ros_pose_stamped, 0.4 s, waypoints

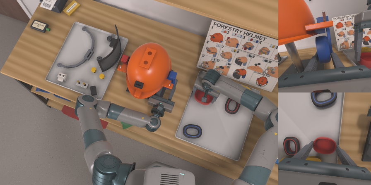R 613 -48 42, 0 0 -100, 19 98 0, 95. L 633 142 80, 99 -6 -10, -6 -100 -1, 48. Base. Camera 47 28 1657, 28 15 -95, 32 -95 -6
right_pose: {position: {x: 0.6133, y: -0.0478, z: 0.0418}, orientation: {x: -0.095, y: -0.995, z: 0.001, w: 0.000}}
right_gripper: {position: 0.0954}
left_pose: {position: {x: 0.6327, y: 0.1419, z: 0.0804}, orientation: {x: 0.742, y: -0.026, z: 0.670, w: 0.018}}
left_gripper: {position: 0.0478}
base: {forward: 0.0000, left: 0.0000, turn_left: 0.000}

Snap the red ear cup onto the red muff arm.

right_pose: {position: {x: 0.5987, y: -0.0187, z: 0.1283}, orientation: {x: -0.180, y: -0.983, z: -0.002, w: -0.041}}
right_gripper: {position: 0.0895}
left_pose: {position: {x: 0.5736, y: 0.1457, z: 0.0857}, orientation: {x: 0.742, y: -0.005, z: 0.670, w: 0.038}}
